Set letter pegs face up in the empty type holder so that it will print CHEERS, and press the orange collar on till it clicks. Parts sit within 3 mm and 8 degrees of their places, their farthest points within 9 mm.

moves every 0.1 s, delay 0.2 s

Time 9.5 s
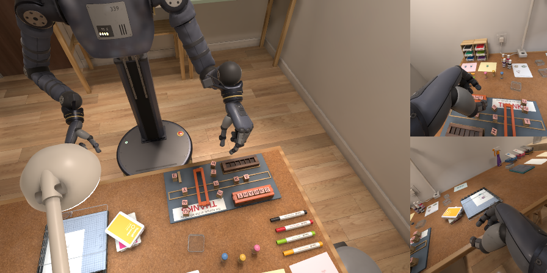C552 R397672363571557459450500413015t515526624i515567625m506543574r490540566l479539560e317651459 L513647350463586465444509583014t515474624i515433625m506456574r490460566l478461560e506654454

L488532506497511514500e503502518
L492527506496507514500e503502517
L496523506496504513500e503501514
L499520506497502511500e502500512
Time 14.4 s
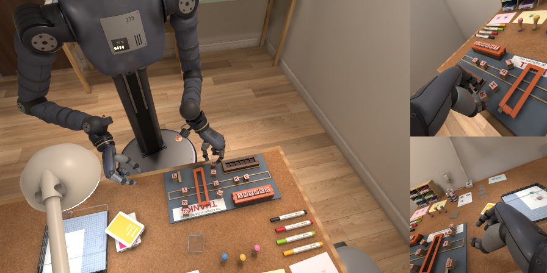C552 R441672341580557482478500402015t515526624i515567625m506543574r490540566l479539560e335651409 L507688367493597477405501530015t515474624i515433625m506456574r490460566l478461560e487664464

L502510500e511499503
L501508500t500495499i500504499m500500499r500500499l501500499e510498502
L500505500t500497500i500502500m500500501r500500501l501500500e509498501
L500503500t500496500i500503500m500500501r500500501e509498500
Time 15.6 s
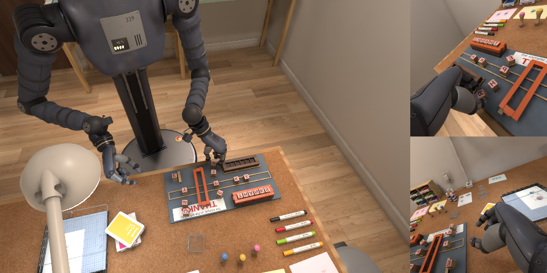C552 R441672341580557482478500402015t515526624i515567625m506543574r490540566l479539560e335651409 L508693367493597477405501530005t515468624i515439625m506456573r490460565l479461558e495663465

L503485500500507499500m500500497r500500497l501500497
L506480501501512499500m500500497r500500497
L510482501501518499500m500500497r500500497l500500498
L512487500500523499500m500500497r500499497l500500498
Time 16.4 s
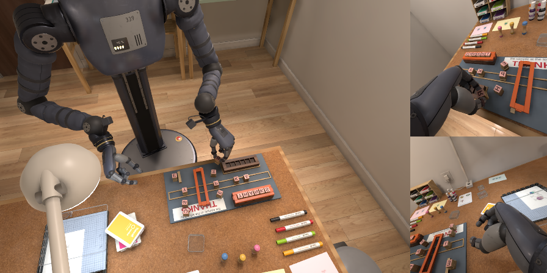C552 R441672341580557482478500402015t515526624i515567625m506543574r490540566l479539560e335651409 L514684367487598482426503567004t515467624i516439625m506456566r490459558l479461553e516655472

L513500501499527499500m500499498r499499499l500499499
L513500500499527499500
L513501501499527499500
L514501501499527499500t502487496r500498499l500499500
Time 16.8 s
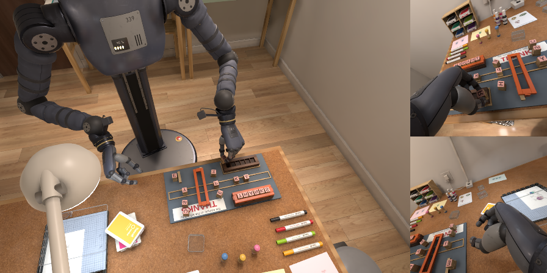C552 R441672341580557482478500402015t515526624i515567625m506543574r490540566l479539560e335651408 L519684368483598488460504592005t515467624i516439625m507455563r490459557l478459551e531645476

L514501501499527499500
L514500501499527499500
L513500501499527499500
L513500500498527500500
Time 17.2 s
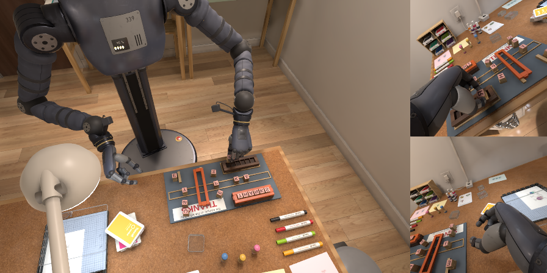C552 R441672341580557482478500402015t515526624i515567625m506543574r490540566l479539560e335651408 L525685368482598495501506600005t515467624i516439625m507455563r490457556l478458551e542634474

L512501500498528500500
L511500500498528500500
L512500500498528500500
L512500501498528500500
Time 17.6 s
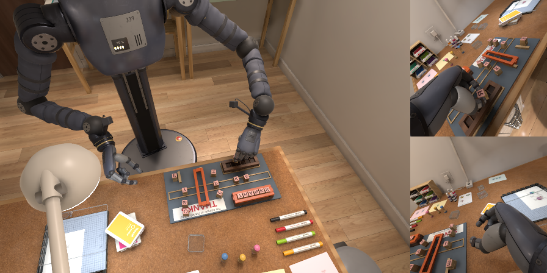C552 R441672341580558482478500402015t515526624i515567625m506543574r490540566l479539560e335651409 L532685369481598501546508588005t515467624i516439625m507455563r490457556l478458551e545631466

L512500501499527500500
L512500501499527500500
L512500500498528500500
L512500500498527500500
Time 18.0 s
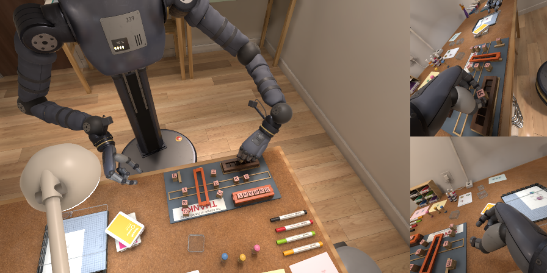C552 R441672341580558482478500402015t515526624i515567625m506543574r490540566l479539560e335651409 L537685369482598505574510566005t515467624i516439625m507455563r490457556l478458551e544630453

L511500501499525500500
L510500501499521500500
L507500500499514500500
L503500500500508500500
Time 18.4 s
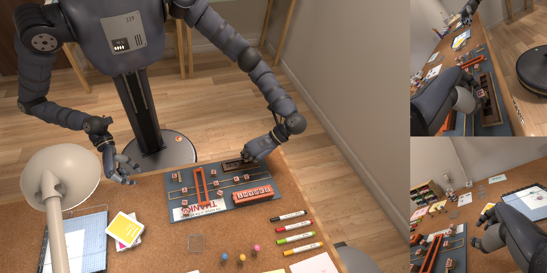C552 R441672341580558482478500402015t515526624i515567625m506543574r490540566l479539560e335651409 L542685370484598509594512532005t515467624i516439625m507455563r490457556l478458551e542625437

L501500501
hold
hold
hold
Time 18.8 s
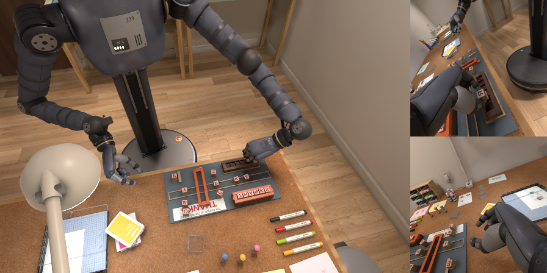C552 R441672341580557482478500402015t515526624i515567625m506543574r490540566l479539560e335651409 L543685370485598511597513522005t515467624i516439625m507455563r490457556l478458551e541624434

L500501500499500501500
L501502501496499503500
L501503501496499503500
L501504501498500502500
L499504500
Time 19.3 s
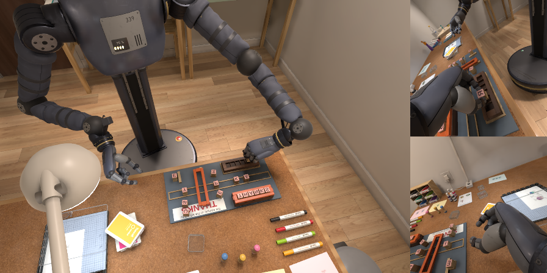C552 R441672341580557482478500402015t515526624i515567625m506543574r490540566l479539560e335651408 L544685370482598507596516522005t515467624i516439625m507455563r490457556l478458551e541625435

L499504499
L501504501
L502502503
L502502502502500498500
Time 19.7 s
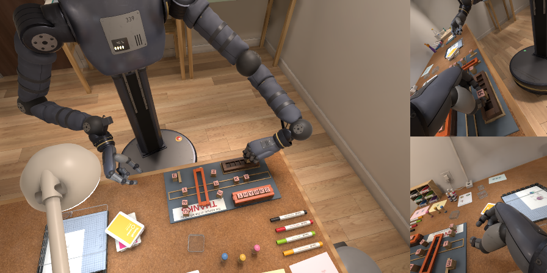C552 R441672341580557482478500402015t515526624i515567625m506543574r490540566l479539560e335651408 L543687370481598506596518522005t515467624i516439625m507455563r490457556l478458551e540625433

L499503499506500496500
L497505497508500494500
L498506497508500494500
L498505496508500495500
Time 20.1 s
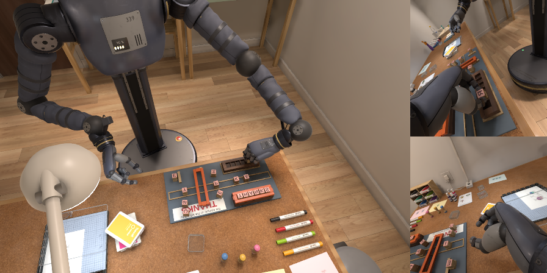C552 R441671341580557482478500402015t515526624i515567625m506543574r490540566l479539560e335651409 L544688370485598512597512523005t515467624i516439625m507455563r490457556l478458551e539624431

L498504497506500496500
L499503498503500497500
hold
hold
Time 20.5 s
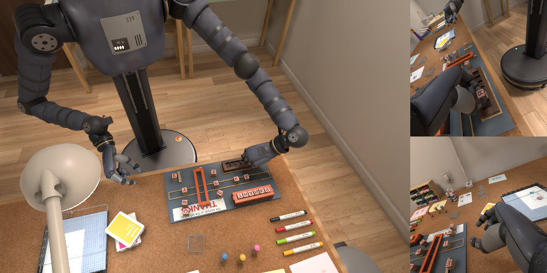C552 R441672341580558482478500402015t515526624i515567625m506543574r490540566l479539560e335651408 L543691369492597522597503524005t516467624i516439625m507455563r490457556l478458551e537623426

Li502513496
Lt501494498i501506498
Lt500501500i500499500
Lt500502500i500499500
Lt500503500i500497500
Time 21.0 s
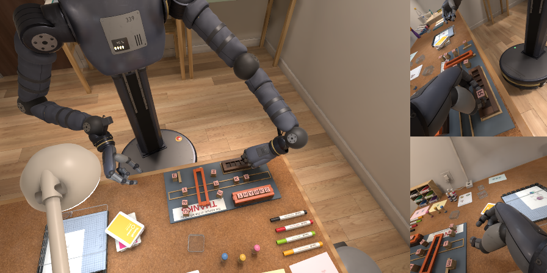C552 R441672341580557482478500402015t515526624i515567625m506543574r490540566l479539560e335651408 L543691369492597522597502524007t516468624i515438625m507455563r490457556l478458551e537623426

Lt500503500i500497500
hold
Lt500503500i500498500m500500502r500500503l500500502
Li500498500m500502507r500503506l501502505
Lm500501508r500501504l501503504
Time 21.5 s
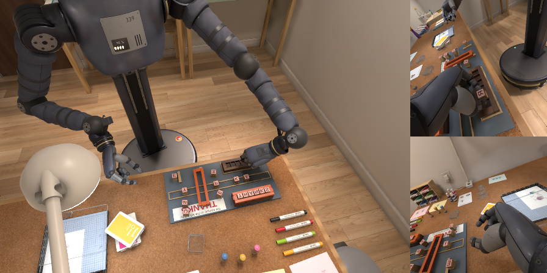C552 R441672341580557482478500402015t515526624i515567625m506543574r490540566l479539560e335651408 L543691369492597522597503524012t515471624i515435625m507455563r490457556l478458551e537623426

Lm500502505r500502505l501502504
L499498500t500501501m500501504r500501505l500500503
L499495500m500500502r500502503
L500490501m500500502r500500502l500500502
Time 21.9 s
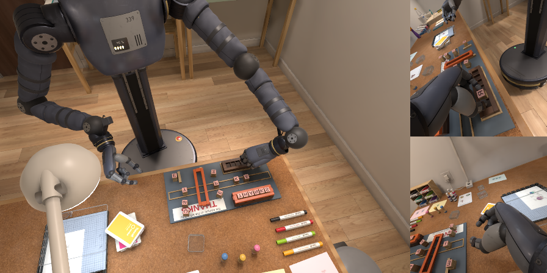C552 R441672341580557482478500402015t515526624i515567625m506543574r490540566l479539560e335651408 L543691369492597522597502523013t515473624i516433625m507457571r490459563l479461557e537623427

L499486500500499500500m500499502
L493488499502496501500
L485494497503491501500
L475499494505484501500e503509516
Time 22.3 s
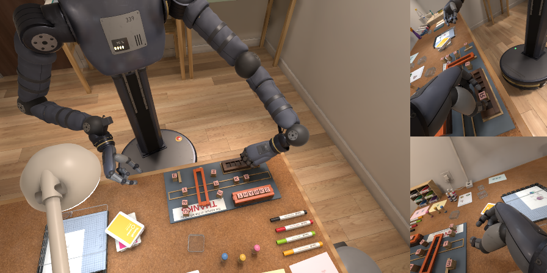C552 R441672341580557482478500402015t515526624i515567625m506543574r490540566l479539560e335651408 L542686369492597522597503525014t515474625i516433625m507457573r490460566l478461559e539623430

L465501492506479503500
L460502491506476504500i500499500
L459502491507474504500
L458502491507474505500
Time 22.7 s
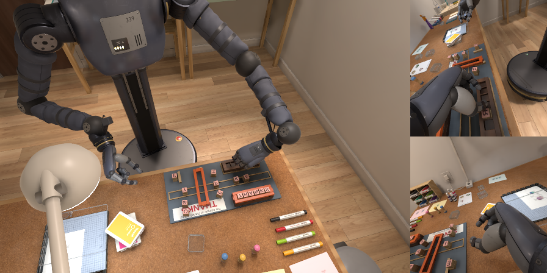C552 R441672341580557482478500402015t515526624i515567625m506543574r490540566l479539560e335651408 L527686366481594527585502553015t515474625i516432625m507457574r490460566l478461559e539629437

L458503491506474506500
L458503492505473506500
L458503492505473507500
L458502492504474508500e493513519
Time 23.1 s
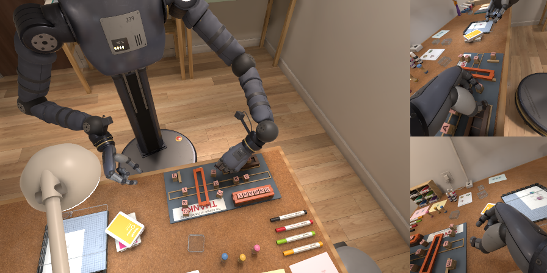C552 R441672341580557482478500402015t515526624i515567625m506543574r490540566l479539560e335651408 L510687362465590525561501579015t515474625i516432625m507457574r490460566l478461559e537637446

L458503492503474507500
L458504493503474507500
L457503494502474508500
L460502494501475508500
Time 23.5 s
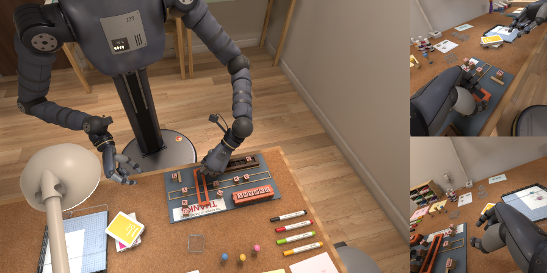C552 R441672341580558482478500402015t515526624i515567625m506543574r490540566l479539560e335651408 L491688358448585513525501597015t515474625i516432625m507457574r490460566l478461559e533643454

L463502494500478508500
L473502496500483506500
L485501498500490503500
L494500499500495501500
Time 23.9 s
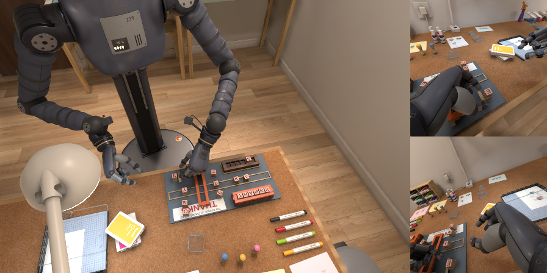C552 R441672341580557482478500402015t515526624i515567625m506543574r490540566l479539560e335651408 L473688355437578494491500600015t515474625i516432625m507457574r490460566l478461559e523651460

hold
hold
hold
L501505497
